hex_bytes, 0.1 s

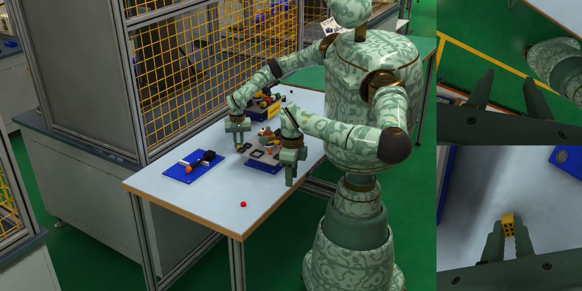R 23 964 1734, -1 100 0, -100 -1 -2, 15. L 172 780 1168, 0 100 0, 38 0 92, 43. Base. Camera 990, -3 49 87, 100 7 0

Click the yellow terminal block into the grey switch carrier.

80080274D800800800FFF8008008008008008009BB800800800
